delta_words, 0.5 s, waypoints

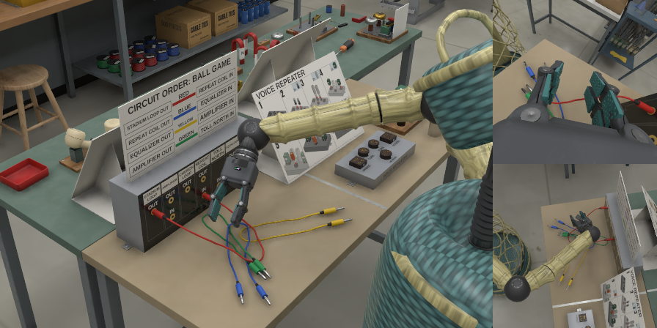R -58 987 1274, -32 56 -76, -93 -1 38, 50. Camera 1139, 0 55 84, 100 0 0

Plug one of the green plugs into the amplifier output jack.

R right 46 down 9 near 6 tipaway 4 ccw 35 tipright 1
